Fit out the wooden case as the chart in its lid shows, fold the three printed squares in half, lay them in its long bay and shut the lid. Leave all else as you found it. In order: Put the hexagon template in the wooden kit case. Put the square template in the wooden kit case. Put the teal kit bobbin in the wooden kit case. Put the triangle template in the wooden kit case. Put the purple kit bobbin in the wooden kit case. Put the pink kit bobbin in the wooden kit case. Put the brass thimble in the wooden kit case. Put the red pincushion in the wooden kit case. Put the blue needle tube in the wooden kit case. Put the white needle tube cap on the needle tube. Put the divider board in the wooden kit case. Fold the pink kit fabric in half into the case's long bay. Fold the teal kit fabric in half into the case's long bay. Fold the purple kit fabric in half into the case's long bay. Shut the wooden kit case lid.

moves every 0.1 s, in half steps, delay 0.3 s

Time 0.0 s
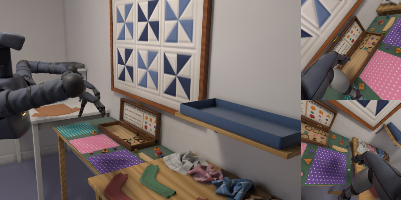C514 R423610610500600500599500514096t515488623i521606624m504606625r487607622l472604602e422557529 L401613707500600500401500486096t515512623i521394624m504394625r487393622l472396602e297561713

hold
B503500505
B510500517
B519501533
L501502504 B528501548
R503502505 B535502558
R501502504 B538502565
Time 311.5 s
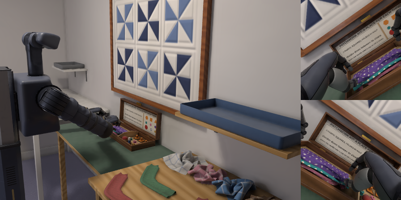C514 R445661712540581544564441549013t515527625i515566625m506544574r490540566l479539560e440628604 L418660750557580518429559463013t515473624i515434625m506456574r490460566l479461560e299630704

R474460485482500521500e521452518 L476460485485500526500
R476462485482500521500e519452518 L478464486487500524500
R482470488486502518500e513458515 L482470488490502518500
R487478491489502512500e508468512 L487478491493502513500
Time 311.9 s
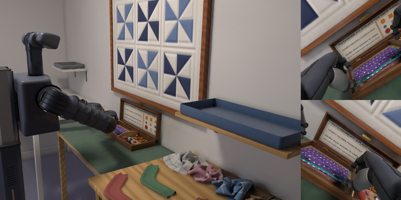C514 R440654709528589535571456555013t515527625i515566625m506544574r490540566l479539560e445620605 L413653747544589511420544459013t515473624i515434625m506456574r490460566l479461560e296621709

R493488495493500507500e505482507 L493486495497502507500
L496496497497500504500
L500500500
hold
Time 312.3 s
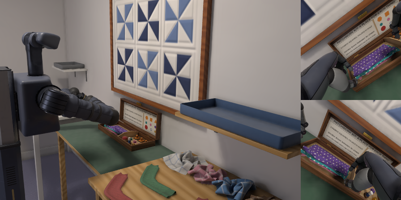C514 R434647705514596524577474558013t515527625i515566625m506544574r490540566l479539560e448612609 L407645744528596502414526456013t515473624i515434625m506456574r490460566l479461560e295612714

hold
Lt506497500i500496501m500500502
Lt530485497i499476500m499500516r500501508l500500502
Lt547466484i501447490m497469546r498488538l499499517
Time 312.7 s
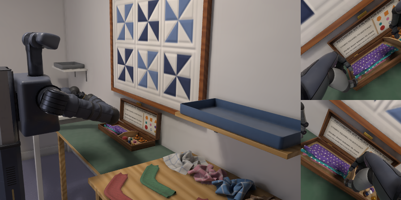C514 R434646705513596523577476559013t515527625i515566625m506544574r490540566l479539560e449611609 L407645744526596501414524456013t515473624i515434625m506456574r490460566l479461560e295611714

R500500500 Lt543449468i510435475m495416541r493443553l491475541
Lt517443457i509455477m498397508r493401524l480432533
Lt493456464i508480485m501428483r495412492l481420505
Lt487476481i504492493l487448487
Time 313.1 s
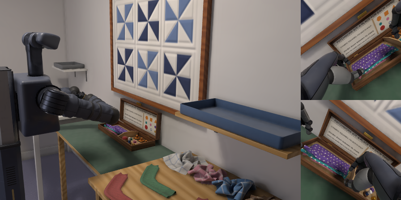C514 R434646705513596523577476559013t515527625i515566625m506544574r490540566l479539560e449611609 L407645744527596501414524456018t556450616i515393622m504442612r489457594l479462572e295611714

Lt492492495i503494494m501491491r500487489l498480485
Lt495497500m501495494r499495495l501494494
R505500495502500498500 L502508498501498504500t496498500l502496496
R511498486 L507520495500496510500i500500499
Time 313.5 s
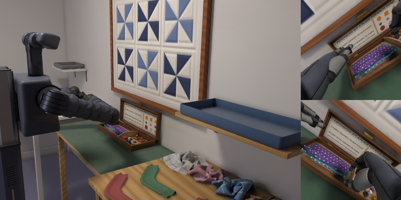C514 R434646705513596523577476559013t515527625i515566625m506544574r490540566l479539560e448611609 L407645744527596501414524456028t560398575i526359600m504351607r483358601l458382591e295611714

R519496473503498496500 L512536490499494516500m500499500r500500499
R527494465505496493500 L516550489498490522500i500501500r500500499
R528494463507496493500 L519558487497488524500t501500500i500497496r501500500
R530494463507496493500e535496458 L517558487497488526500
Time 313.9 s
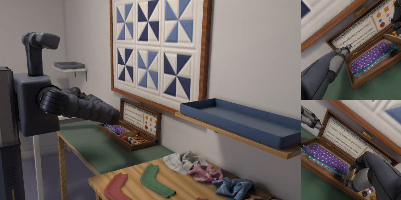C514 R435645703514596524577474559013t515527625i515566625m506544574r490540566l479539560e450611607 L408648743522598502414520454028t556396575i526359600m505347602r482355598l460377586e297613715

R528496463505496493500 L508556489498492520500t501500500
R527494465505498493500 L500552490t499500500
R520496471503498494500 L493544493i500501500r499500500
R514496480503498496500 L493532495t499500500i501497496
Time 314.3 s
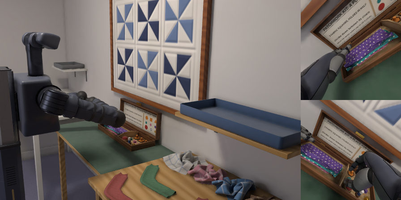C514 R441644696518594529574468559013t515527625i515566625m506544574r490540566l479539560e457612598 L410659741505600501415505447029t557397575i526360601m505346602r483355597l460377586e308622714

R508498489 L494522497
L494518497
L493516495
L493516495
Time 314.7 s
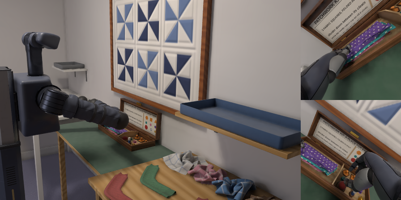C514 R446643690522592532571462559013t515527625i515566625m506544574r490540566l479539560e461612591 L409670739502600501416502446028t555396575i526360602m505346602r482355598l460377586e309625712

L494514497i500501500
L494512497i500497496
L494510497
L496510497
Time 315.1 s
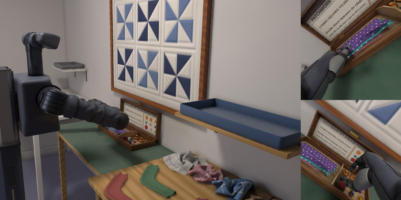C514 R446643690522592532571463559013t515527625i515566625m506544574r490540566l479539560e462612591 L408673739502600501416502446029t555396575i527359600m505346602r482355598l460377586e307626711

L496510497
L495510495i500501500
L496508497i500497497
hold
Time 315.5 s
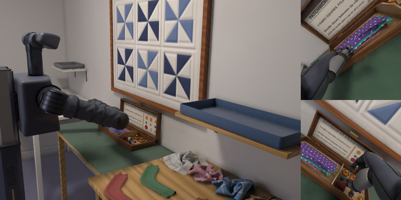C514 R446643690522592532571463559013t515527625i515566625m506544574r490540566l479539560e462612591 L407676738502600501416502446029t555396575i526359600m505346602r482355598l460377586e306627710

hold
Li500500499
Li500500499
Li500500499
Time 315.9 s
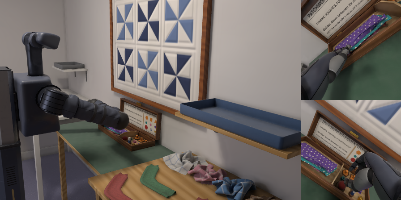C514 R446643690522592532571463559013t515527625i515566625m506544574r490540566l479539560e462612591 L406677738502600501416502446029t555396575i526358599m505346602r482355598l460377586e306627710

Li501497496
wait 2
Li500497496
Li500497496
R503500496500500498500 L498500500
R505500495501498496500 L496504497
R508498491503498496500 L496506497
R510496490505498497500 L496506497
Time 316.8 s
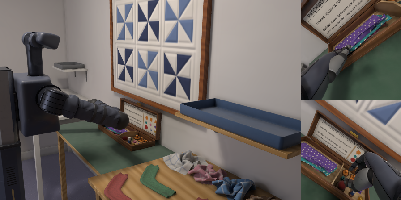C514 R446643690522592532571463559013t515527625i515566625m506544574r490540566l479539560e462612591 L407677738502600501416502446028t555396575i526360601m505346602r482355598l460377586e306627710

R511498488503498496500 L496504499
R512500488503498496500 L496504499
R511498488505496495500
R511498486e512494480
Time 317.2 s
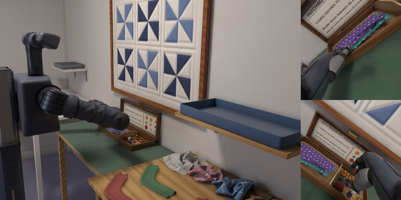C514 R448643688524591534569460560013t515527625i515566625m506544574r490540566l479539560e463612588 L406678737502600501416502446028t555396575i526359601m505346602r482355598l460377586e305627709

R513498486503498496500e512492482 L502494498
R512498488503498494500 L504484501
R512498488505496495500 L506478501
R512498488 L508478502
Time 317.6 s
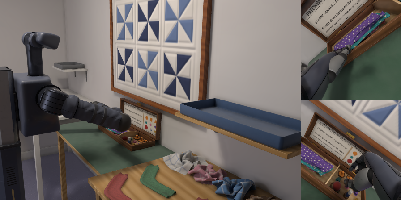C514 R450643685526589537567456560013t515527625i515566625m506544574r490540566l479539560e465612584 L405679737502600501416502446029t555396575i526359601m505346602r482355598l460377586e305627709

R511498488503498496500 L511480498
R511498488503498494500 L514478492i500501500
R512498488505498495500 L520476483i500497496
R512498488505498497500 L525474478
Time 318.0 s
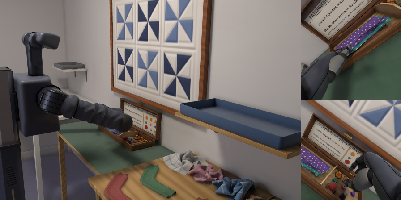C514 R453642683528587540564452560013t515527625i515566625m506544574r490540566l479539560e467611579 L406675737502600501416502446029t555396575i526359601m505346602r482355598l460377586e306626710

R513498486503496496500 L530478471
R512498488503496494500 L531490465
R512498488 L529500465
R508498489503498496500 L529504467
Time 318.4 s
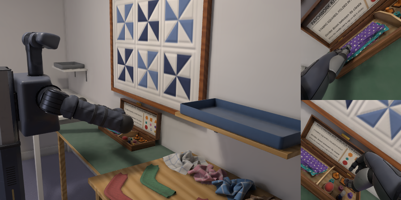C514 R456641681530585543562449560013t515527625i515566625m506544574r490540566l479539560e468611575 L410670735502600501416502446028t555396575i526361602m505346602r482355598l460377586e309627711

R508498491503498496500e507492487 L524502472i500501500
R507500493 L514502480i501497496
R503500496502500498500 L508500491
R500500500 L503500496
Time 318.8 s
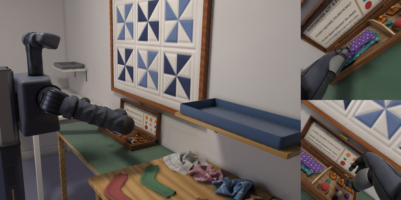C514 R458641678532584545559446560013t515527625i515566625m506544574r490540566l479539560e470611571 L416669728502600501416502446029t555396575i526359601m505346602r482355598l460377586e316632709

R500500500
hold
Li500501500
Rt508504500i500504501m500500502 Li500497496
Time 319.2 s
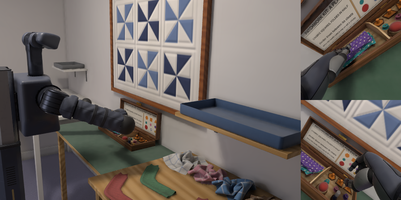C514 R459641677533582546557444559013t515527625i515566625m506544574r490540566l479539560e470611570 L419669724502600501416502446029t555396575i527359601m505346602r482355598l460377586e318633709

Rt533518495i499528500m499502519r500497508l500500502
Rt548537481i501553490m497536548r498515541l498502521
Rt541552465i507560478m496589538r493562552l491528542
Rt512556457i507544476m498604502r493597525l483573529 Li500501500
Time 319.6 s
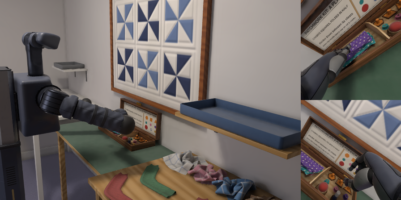C514 R459641677533582546557444559012t520530625i515569626m506543576r490540566l479539560e470611570 L419669724502600501416502446028t555396575i526360602m505346602r482355598l460377586e318633709

Rt491541467i509522485m501571478r495581493l483576504 Li500497496
Rt492519483i506507494m502521487
Rt494505496i502495505m501503497r500510492l498515490
Rt498491507i494471520m500470518r501488508l500499500
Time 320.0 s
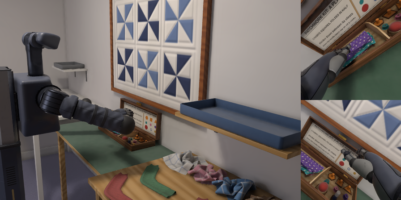C514 R459641677533582546557444559033t569590584i521635604m502640614r483617617l466590604e470611570 L419669724502600501416502446028t555396575i526361602m505346602r482355598l460377586e318633709

Rt491477513i491438526m500426514r503445516l503474514 L500500500
Rt481463511i493428516m502403478r506411488l512434504 Li500501500
Rt469456499i498443503m502430450r506424455l515428475
Rt474466494i501472497r505462453l510452459 Li501497496
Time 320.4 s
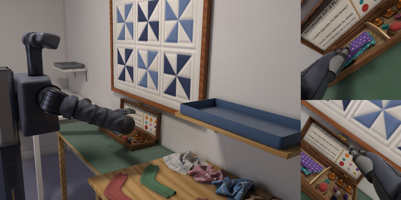C514 R459641677533582546557444559022t559600577i523629611m504643612r483635607l461618590e470611570 L419669724502600501416502446029t555396575i526359600m505346602r482355598l460377586e318633709

Rt483481494i501489498l506487468
Rt492492498i500497499r500499493l503500487
Rt497498498i500496499r500500495l501501495
R505500497502500500500t498498499i501496499r500501496 L501502494
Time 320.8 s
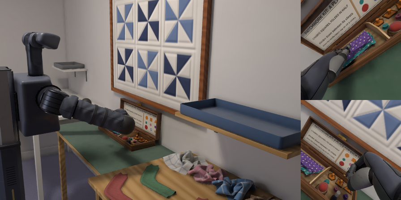C514 R459641677533582546557444559000t530553584i516555627m506544578r490541576l475539574e470611570 L419669724502600501416502446027t555396575i526362603m505346602r482355598l460377586e318633709

R513498494504500503500t499499499 L505504485i500497496
R522498492507502503500r500500499 L503512482
R527498489512504502500 L501518486
R531498488512504502500 L494524489
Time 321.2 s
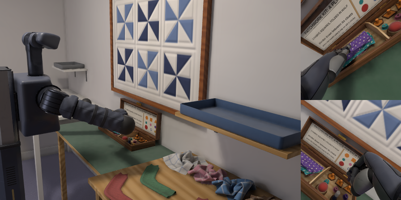C514 R460641677532582547558443559000t522545581i517549625m506544574r490540567l478539560e470611569 L419669723502600501416502446028t555396575i527360601m505346602r482355598l460377586e318633708

R531498488511502504500 L488530489
R531498486511504504500 L487526491
R531498486512504502500e501502474 L493514495
R531498488512504502500e503498474 L494510497
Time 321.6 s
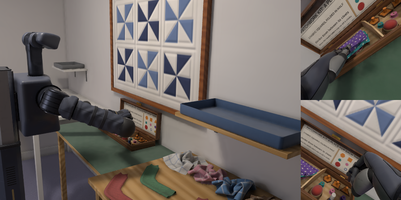C514 R466640674532579553560440553000t521544581i518548625m506544574r490540566l478539560e471612564 L419674720502600501416502446028t555396575i526360601m505346602r482355598l460377585e318635707

R531498488511504504500 L496510497
R531498488511502504500 L494508497
R531498488514502503500 L494508497
R531498486514504503500 L496506497
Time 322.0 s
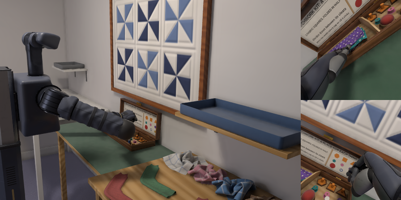C514 R473640672531575558563438546000t521544581i518548625m506544574r490540566l478539560e471612557 L417678719502600501416502446028t555396575i526360601m505346602r482355598l460377586e315636705

R531498486511504504500
R531498488511504504500 L502490500
R529500487511504504500 L506478503
R531498488512504502500e498502481 L509468506
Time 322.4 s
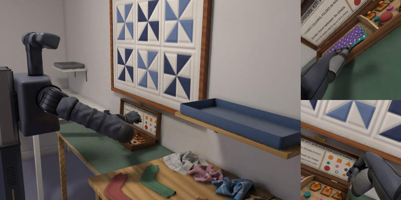C514 R480639669531570565566435538000t521544581i518548625m506544574r490540566l478539560e470614551 L416679718502600501416502446028t555396575i526359601m505346602r482355598l460377586e314637705

R531498488512504502500e499500484 L512464502
R531498488511504504500 L518468493
R531498488511504504500 L524476480
R531498488512504502500 L528484473
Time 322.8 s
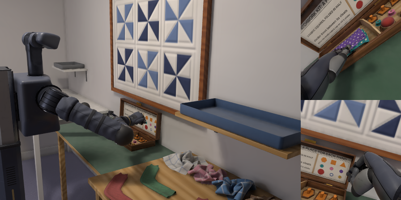C514 R486639667531565569568434532000t521544581i518548625m506544574r490540566l478539560e469615547 L417675719502600501416502446028t555396575i526359601m505346602r482355598l460377586e316636706

R531500488514502503500 L528488469i500501500
R531498488513502505500 L527494466i500497496
R529498487511504504500 L527498466
R529498487510504502500 L527502466
